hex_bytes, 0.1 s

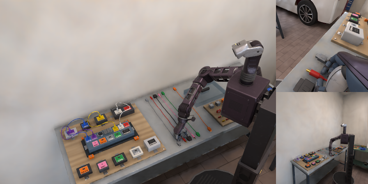R 215 1310 1033, 35 90 -26, -86 20 -48, 5, tips 14 26 91, 15 51 92, 6 36 62, -8 34 55, -18 33 50. Base. Camera 1311, -4 65 75, 100 6 0

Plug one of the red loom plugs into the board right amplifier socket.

7FE7FA807800800800FFF8008008008097DE7FA800800800800800800800800800800800800
